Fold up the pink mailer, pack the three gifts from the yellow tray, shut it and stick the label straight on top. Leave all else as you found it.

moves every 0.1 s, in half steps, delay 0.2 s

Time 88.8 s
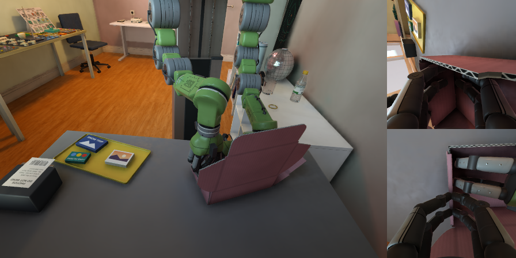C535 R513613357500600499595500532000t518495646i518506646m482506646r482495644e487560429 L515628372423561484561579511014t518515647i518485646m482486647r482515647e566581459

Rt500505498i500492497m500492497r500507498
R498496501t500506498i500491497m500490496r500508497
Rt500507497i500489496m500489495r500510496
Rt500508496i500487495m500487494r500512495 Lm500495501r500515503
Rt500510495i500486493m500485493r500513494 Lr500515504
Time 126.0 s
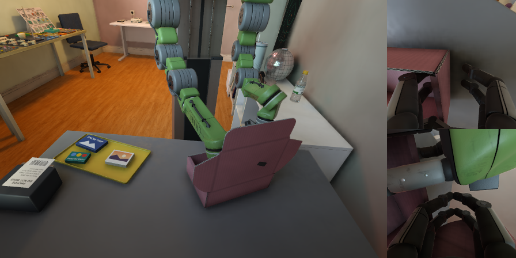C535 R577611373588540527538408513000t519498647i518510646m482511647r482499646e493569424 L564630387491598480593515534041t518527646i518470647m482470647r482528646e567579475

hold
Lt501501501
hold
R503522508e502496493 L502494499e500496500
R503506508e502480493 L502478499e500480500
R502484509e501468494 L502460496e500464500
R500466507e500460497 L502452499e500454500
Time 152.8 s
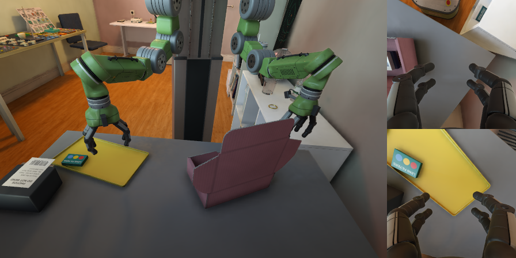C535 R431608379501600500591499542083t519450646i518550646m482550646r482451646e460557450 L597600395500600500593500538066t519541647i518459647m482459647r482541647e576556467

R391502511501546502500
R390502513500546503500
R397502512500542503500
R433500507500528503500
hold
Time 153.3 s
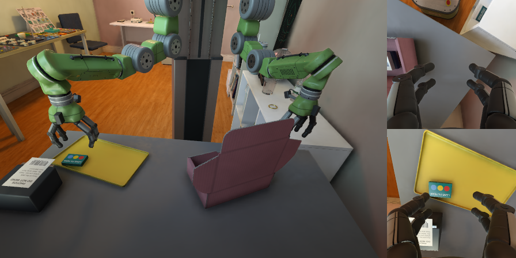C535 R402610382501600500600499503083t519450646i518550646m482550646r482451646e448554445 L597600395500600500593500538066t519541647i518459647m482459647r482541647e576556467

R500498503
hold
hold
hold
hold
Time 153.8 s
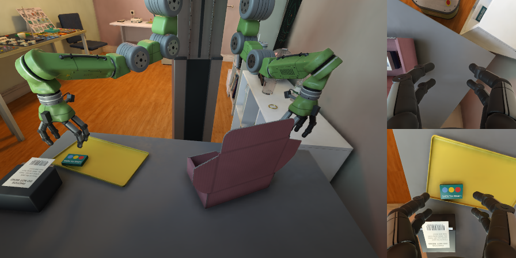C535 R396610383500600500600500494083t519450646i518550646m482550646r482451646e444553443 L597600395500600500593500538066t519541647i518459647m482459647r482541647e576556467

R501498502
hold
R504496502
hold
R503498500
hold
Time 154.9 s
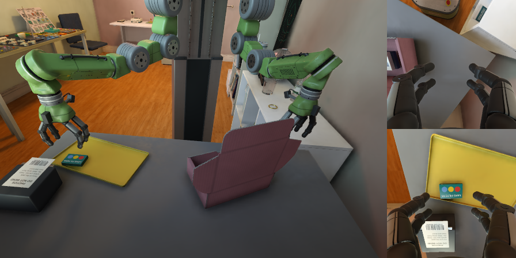C535 R397612382500600500600500495083t519450646i518550646m482550646r482450646e444554443 L597600395500600500593500538066t519541647i518459647m482459647r482541647e576556467

R500558500
R501546502
R501526502
hold
hold
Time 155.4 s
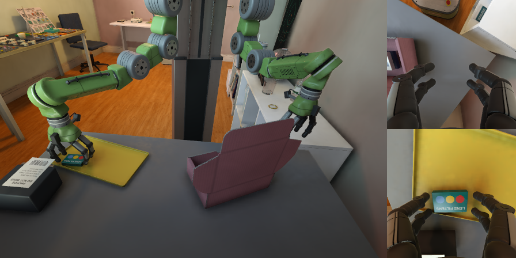C535 R397630382500600501600500495083t519450646i518550646m482550646r482450646e444561442 L596600395500600500593500538066t519541647i518459647m482459647r482541647e576556467

hold
Rt500507500i500494500m500494500r500506500
Rt500512500i500488500m500489500r500512500
Rt500504500i500495500m500495500r500505500
Rt500506500i500491500m500491500r500509500
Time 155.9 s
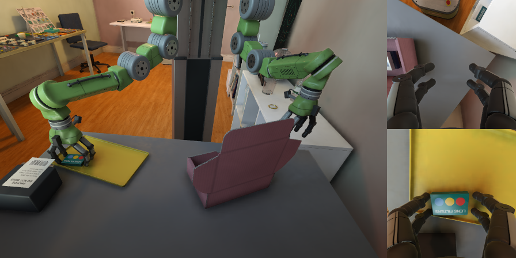C535 R397631382500600500600500495077t519454646i518547646m482547646r482453646e444561443 L597600395500600500593500538066t519541647i518459647m482459647r482541647e576556467

Rt500509499i500485499m500486499r500514499
Rt500512498i500483498m500484498r500517498
hold
Rt500510499
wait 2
R501454502e501498502 Le500498497
R501412502
R503388500
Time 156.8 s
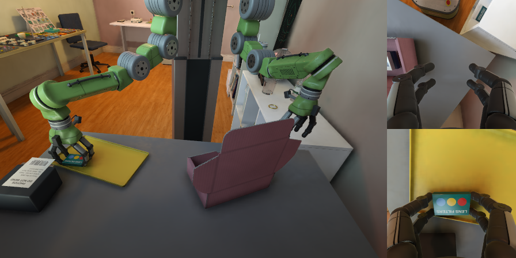C535 R397631382500600501600500495068t519458646i518543647m482542646r482458646e444561443 L597600395500600500593500538066t519541647i518459647m482459647r482541647e576556467

R514394502
R544414499502496499500
R579440496502492499500
R607470493502490499500
R618488491500490497500
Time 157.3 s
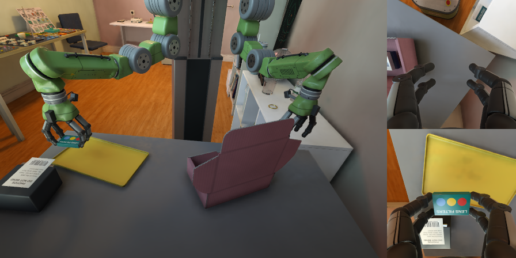C535 R403607381499600500600501496068t519458646i518542646m482542646r482458646e446555443 L596600395500600500593500538066t519541647i518459647m482459647r482541647e576555467

R622496493500488497500
R622498493500488500500
R620498493500488500500
R621498492500488497500
R621498492500490497500
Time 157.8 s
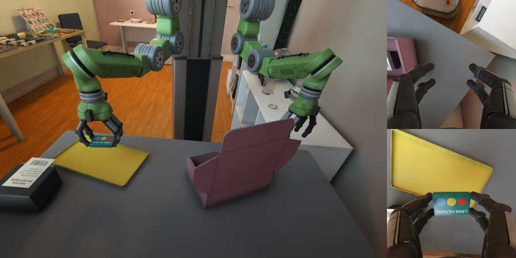C535 R432604378499600500600501506068t519458646i518542646m482542646r482458646e459554449 L597600395500600500593500538066t519541647i518459647m482459647r482541647e576555467

R621498492502490499500
R621498492502490499500
R621498492500488497500
R620500493500488497500
R620498493499488498500
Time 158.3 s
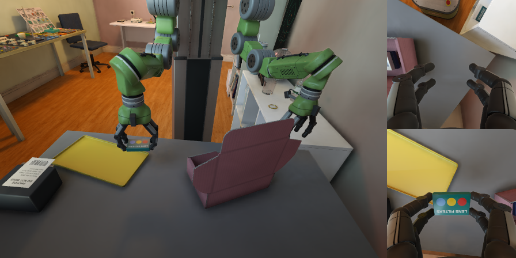C535 R462604375499600500599501515068t519458646i518542646m482542646r482458646e468553451 L597600395500600500593500538066t519541647i518459647m482459647r482541647e576555467

R621496492499490498500
R618498491499490498500
R618498491500490497500
R618498491500488497500
R618498491499488498500
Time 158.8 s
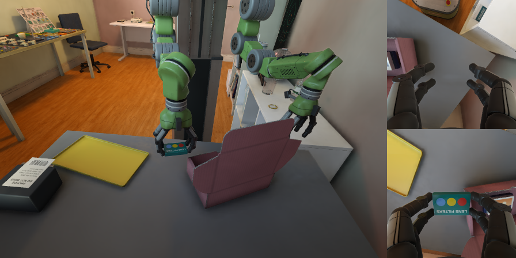C535 R493604372499600500597501525068t519458646i518542646m482542646r482458646e476551448 L597600395500600500593500538066t519541647i518459647m482459647r482541647e576555467

R617498493499490498500
R617496493499490498500
R614498492499490498500
R602516493499490498500
R581538495499492498500
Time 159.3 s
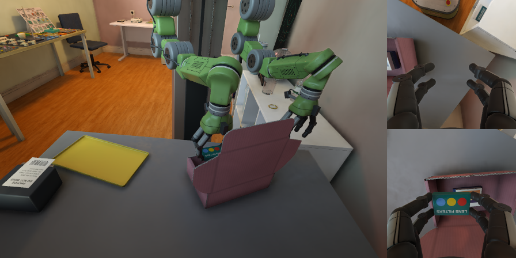C535 R523604369499600500594501534068t519458646i518542646m482542646r482458646e488548439 L597600395500600500593500538066t519541647i518459647m482459647r482541647e576555467

R545560497
R514574499
R498572501
R496558501
R496532501
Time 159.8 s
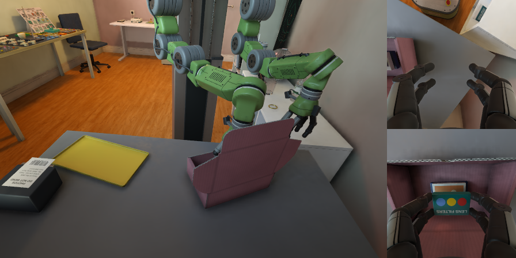C535 R538617368499600500593501538068t519458646i518542646m482542646r482458646e497550434 L597600395500600500593500538066t519541647i518459647m482459647r482541647e576555467

hold
hold
hold
hold
hold
R497500502
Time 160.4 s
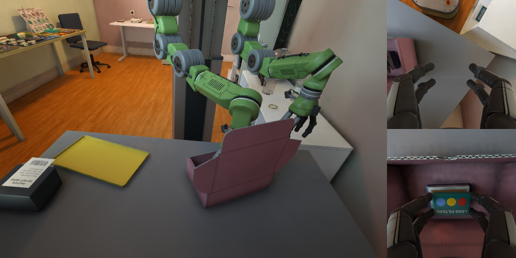C535 R537623368500600500593500538068t519458646i518542646m482542646r482458646e497553434 L597600395500600500593500538066t519541647i518459647m482459647r482541647e576555467

R494500502
hold
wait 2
R500500503t500505500i500492500m500493500r500508500
R500502503t501500500i500500501m500500501r500500501
Rt500499500i500501500m500501500r500499500
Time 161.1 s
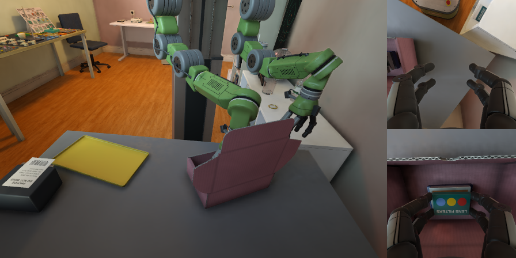C535 R537623368500600500593500538068t519458646i518543646m482542646r482458646e497553434 L597600395500600500593500538066t519541647i518459647m482459647r482541647e576555467

R498500501t500498500i500501500m500501500r500499500
Rt500498500i500502500m500502500r500498500
R498492501t500497500i500503500m500503500r500497500
R498460504t500494500i500507500m500506500r500494500
R498426504i500505500
R496406505
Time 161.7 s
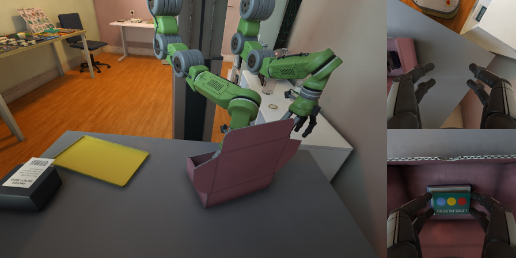C535 R537623368500600500593500538075t519454646i518546647m482546647r482454647e497553434 L597600395500600500593500538066t519541647i518459647m482459647r482541647e576555467

R496410505
R496442505
hold
hold
hold
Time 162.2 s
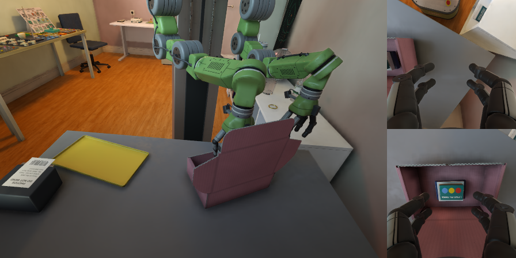C535 R536604369500600499593500538084t519450646i518550647m482550647r482450647e496546435 L597600395500600500593500538066t519541647i518459647m482459647r482541647e576555467

hold
hold
L497496502
hold
L497498502
hold
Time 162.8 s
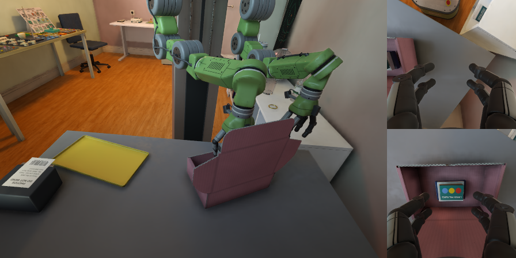C535 R536604369500600500593500538084t519450646i518550647m482550647r482450647e496546435 L597600395500600500593500538066t519541647i518459647m482459647r482541647e576555467

hold
R455484493498484494500t499505500i500498500m500498500r500502500
R412468483493468488500t499507500i500496500m500496500r500504500 L494496499497504500500
R385460476491460484500 L473484490487526502500
R385462476488458484500t500502500i500496500m500496500r500504500 L449470478478552504500
R387462469485454484500i500496500m500496500r500505500 L437462472470566503500
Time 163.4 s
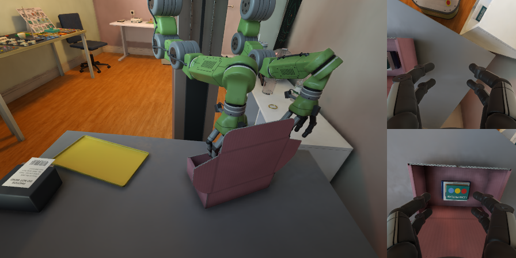C535 R529602367504600498588497547079t518454646i518549647m482548647r482451647e491547437 L597600395500600499593501537066t519541647i518459647m482459647r482541647e575555468

R394462459484450485500i500496500m500496500 L437462469468566501500
R404462445478442484500t500501500i500499500m500499500r500501500 L438464471468566497500
R421464431475442484500t500507499i500491499m500491499r500508499 L446466465469562496500
R464476422482460489500t500502500i500498500m500498500r500502500 L479478446479540496500
R511490417t500505500i500493499m500492499r500508499 L512488426
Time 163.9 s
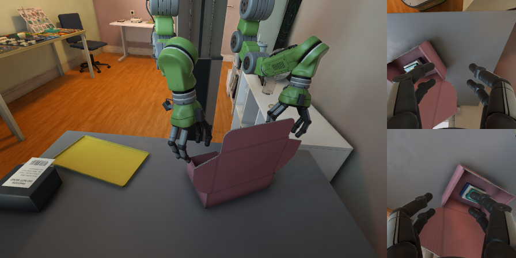C535 R502592358522597490559495580071t518456647i518544647m482543647r482457647e476549438 L582591388493597477599504484066t519541647i518459647m482459647r482541647e572560472

R546498428498502501500t500498500i500502500m500502500r500498500 L520498420498498501500
R559498449501510502500t500499500 L505498426501490504500
R562496486504522499500 L477496450500476507500
R559492516508536494500 L454490472501464512500
R543490528512550493500 L453490490504450515500e485496486
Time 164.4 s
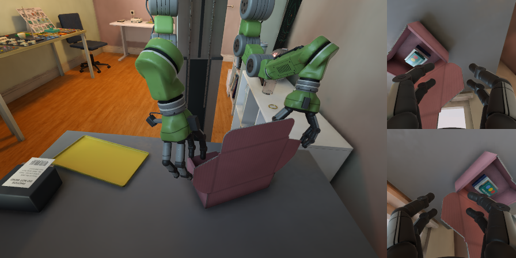C535 R503589339528595487547498588064t518459646i518540646m482539646r482460646e476545423 L580589370489595471595501469066t519541647i518459647m482459647r482541647e574558459

R527490522517560492500m500501500 L466488498506440518500
R516492518520564490500 L480492503507436520500
R509492518520566490500 L482492506507434522500
R508492524520566490500 L478492511507434522500
R511490532518564491500 L471490514506436521500
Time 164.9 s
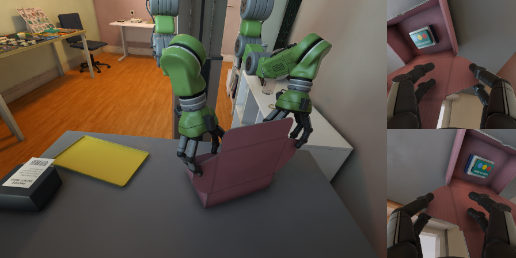C535 R513587342528595486579485559066t518459646i518541646m482541646r482459646e480542425 L571587366490595470598514513066t519541647i518459647m482459647r482541647e571555456

R524490539518562491500 L457490512506438521500
R537492547517556490500 L442492506506442518500
R550494547512536493500 L432494496504464512500m500497500
R556498541m500503500r500504500 L434498489
R538500524m500501500r500506500 L456498491500498503500m500497500r500496500
